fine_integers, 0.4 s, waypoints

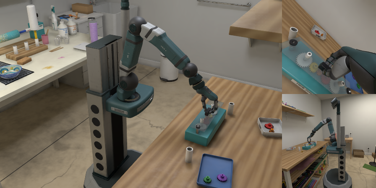R 546 -3 117, 1 0 -100, 100 -4 1, 12, tips 15 32 124, 24 59 125, 7 59 126. Base. Camera 862 -1313 925, -42 77 -48, 88 48 0
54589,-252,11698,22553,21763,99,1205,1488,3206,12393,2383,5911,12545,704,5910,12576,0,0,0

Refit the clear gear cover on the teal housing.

54600,-245,11230,22555,21755,84,0,1540,3501,12293,2334,5763,12495,656,5761,12525,0,0,1
